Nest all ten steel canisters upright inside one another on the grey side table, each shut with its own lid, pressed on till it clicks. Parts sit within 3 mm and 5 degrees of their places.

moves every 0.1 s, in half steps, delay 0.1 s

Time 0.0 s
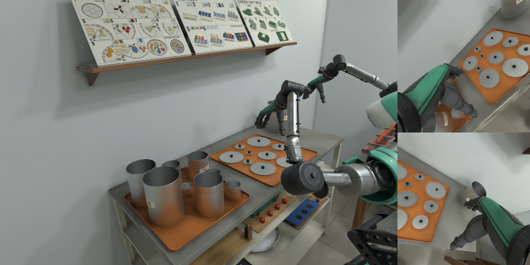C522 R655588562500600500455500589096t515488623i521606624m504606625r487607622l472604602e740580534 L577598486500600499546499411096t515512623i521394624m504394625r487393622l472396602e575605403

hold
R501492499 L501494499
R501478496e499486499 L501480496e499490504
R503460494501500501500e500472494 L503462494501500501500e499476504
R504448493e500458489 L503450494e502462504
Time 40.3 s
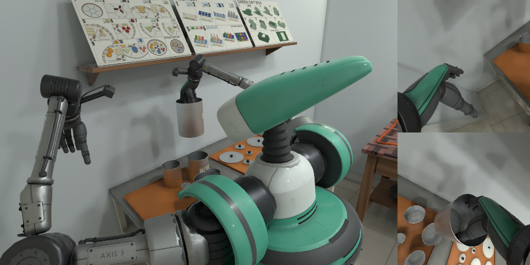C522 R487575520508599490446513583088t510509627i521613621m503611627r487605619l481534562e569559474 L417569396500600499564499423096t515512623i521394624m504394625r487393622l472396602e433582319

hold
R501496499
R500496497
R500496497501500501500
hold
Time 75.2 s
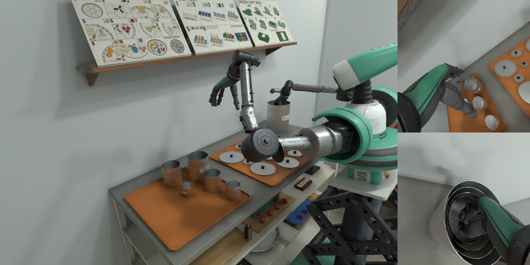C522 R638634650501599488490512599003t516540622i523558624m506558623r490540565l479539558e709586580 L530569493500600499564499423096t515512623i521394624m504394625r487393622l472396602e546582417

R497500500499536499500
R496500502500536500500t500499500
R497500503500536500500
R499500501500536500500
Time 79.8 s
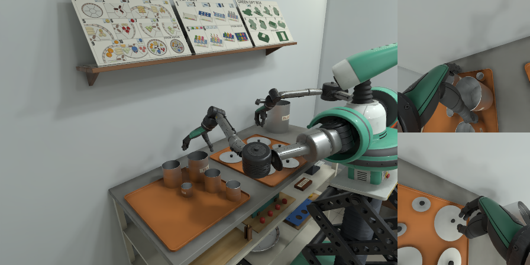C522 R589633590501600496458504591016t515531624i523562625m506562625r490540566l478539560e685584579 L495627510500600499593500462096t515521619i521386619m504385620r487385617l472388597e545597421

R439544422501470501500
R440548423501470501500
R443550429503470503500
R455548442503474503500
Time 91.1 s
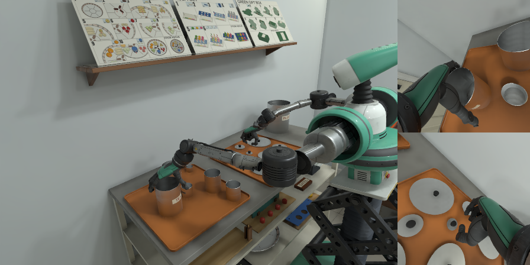C522 R568651563500600500427500569015t517526606i517568608m506544574r490540566l478539560e668592573 L463641451499600499599501488096t514526615i521376612m504385620r488383616l472388597e555589396

Lt500495503i500505504
Lt500498502i500505504r500501501
Lt502499501i500505503
R500504500 L500492500i500505503
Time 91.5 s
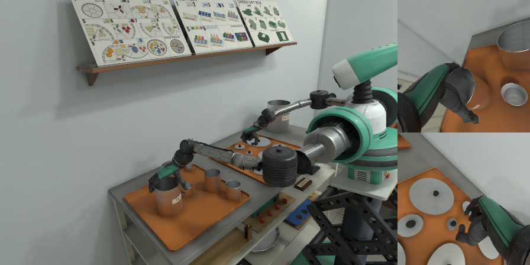C522 R569651563500600500427500569015t517526606i517568608m506544574r490540566l478539560e668592573 L464641452499600499599501488096t515521618i521382617m504385620r487385617l472388597e555589396

R500520497 L500468500t499500500
R498532496 L503442500500502500500
R498536496 L506422503500504500500
R499530499 L512410505501506499500
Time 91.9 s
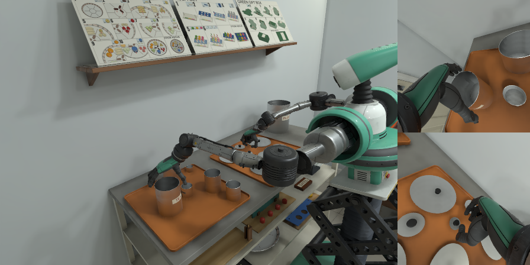C522 R568656563500600500427500569015t517526606i517568608m506544574r490540566l478539560e667594572 L464632452499600499599501487096t515521618i521386619m504385620r488385617l472388597e555588395

R500516500 L522408509501510499500
L530412514500512500500
L538416518500512500500
L543418521501512499500
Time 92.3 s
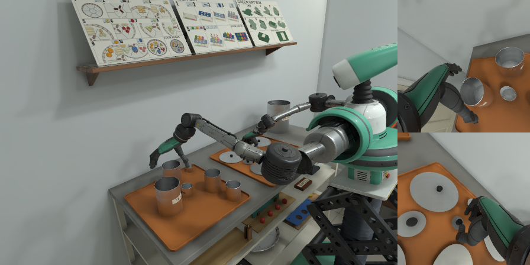C522 R568660563500600500427500569015t517526606i517568608m506544574r490540566l478539560e667596572 L469613454499600499598501480096t515521618i521386619m504385620r488385617l472388597e556586395

L545420522500512497500
L545428522500512497500
L539448520501510499500
L527470514500508500500
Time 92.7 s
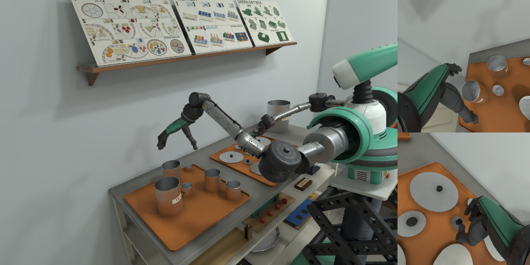C522 R568660563500600500427500569015t517526606i517568608m506544574r490540566l478539560e667596572 L478597459500600500596500471096t515521618i521386619m504385620r488385617l472388597e555585396

L514488508
L504496501
hold
hold
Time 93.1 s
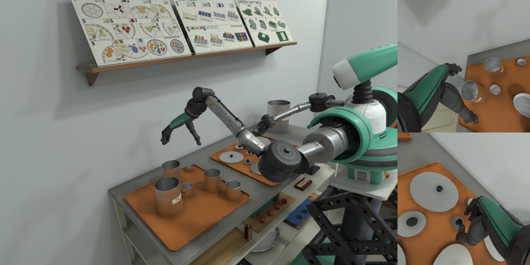C522 R568660563500600500427500569015t517526606i517568608m506544574r490540566l478539560e667596572 L481594460500600499595500469096t515521618i521386619m504385620r488385617l472388597e555585396

R501514496t500504500i500496500
R501528496t500505500i500495500
R500526497i500495500
R500514500i501495500
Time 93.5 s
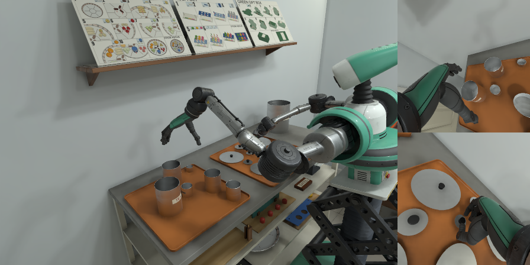C522 R568663562500600500427500569010t517529606i517565608m506544574r490540566l478539560e666597572 L481594460500600499595500469096t515521618i521386619m504385620r488385617l472388597e555585396

Ri501495500
R501502501t500501500i501495500
Rt500503500i500499500
Rt500501499i500498499
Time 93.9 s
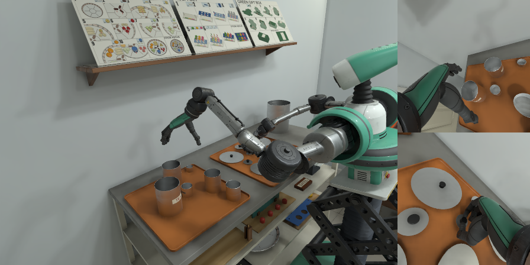C522 R568665562500600500427500569006t517531607i518560608m506544574r490540566l478539560e666598571 L481594460500600500595500469096t515521618i521386619m504385620r488385617l472388597e555585396

Rt501503498i501496497m500500498r500500498l501500498
Rt501506497i501492496m500500497r500500497
Rt501506497m500500497l501501497
Rt500507497i501492497m500500497r500500497
R500496500m500500497r500500497l501501497
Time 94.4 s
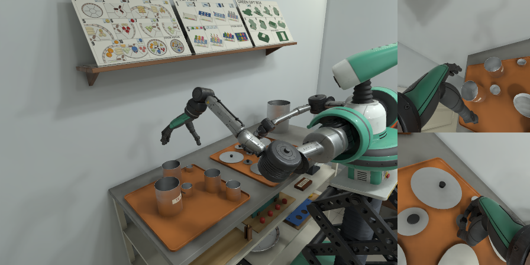C522 R568665562500600500427500569004t518532606i518559607m506544571r490540564l479539558e666598571 L481594460500600499595500469096t515521618i521386619m504385620r488385617l472388597e555585396

R500474506m500500497
R501452517m500500497r500500497l500500498
R499446545500502500500t500504498i501494497m500500497l500500498
R497454574500504500500t500501499i501496498m500500497r500501497l500500498
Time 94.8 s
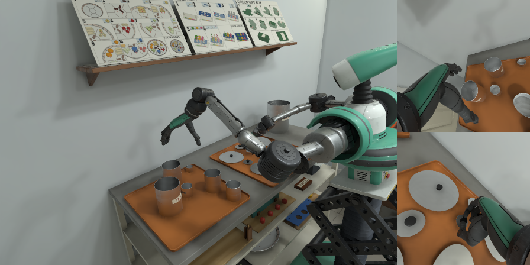C522 R568660564500600500427500569003t518533606i518559608m506544568r490540561l479540555e667596572 L481594460500600499595500469096t515521618i521386619m504385620r488385617l472388597e555585396

R497466592500504500500l500501498
R495476596500504500500m500501499
R497484598t500502499i501495498r500502499
R497488598500504500500t500503498i501494497m500501499
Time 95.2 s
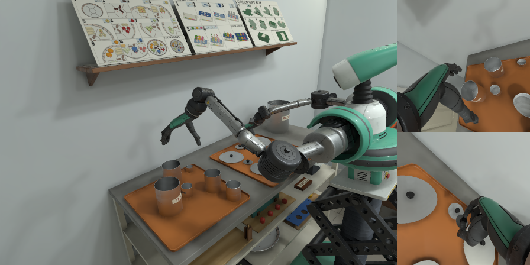C522 R567652583500600500429500571004t518533606i518559608m506544565r490541558l478541552e669592574 L481594460500600500595500469096t515521618i521386619m504385620r488385617l472388597e555585396

R497490598t500504498
R497494592500504503500i501493496m500500499r499501499l500501499
R499506575t500505497i501492496m500500499
R499514554501502501500t501506497
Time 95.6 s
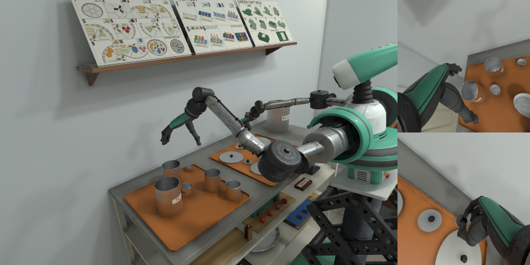C522 R567650604500600499431501573004t517533606i518559608m506545564r490542557l478541552e668592573 L481594460500600499595500469096t515521618i521386619m504385620r488385617l472388597e555585396

R498512528
Ri502492496r500500499
Rt500505498i501493497
Rt500502499i501495498
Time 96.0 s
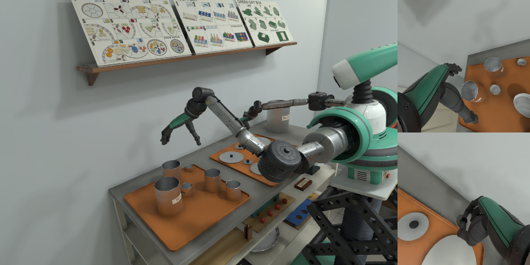C522 R566652611500600500432500573004t518533606i518559608m506545563r490543556l478542551e665594571 L481594460500600499595500469096t515521618i521386619m504385620r488385617l472388597e555585396

Rt500501499i501496498
Ri501496498m500500501r500500501l501499501 B500503500
B499508500
Rm500499502 B499513500
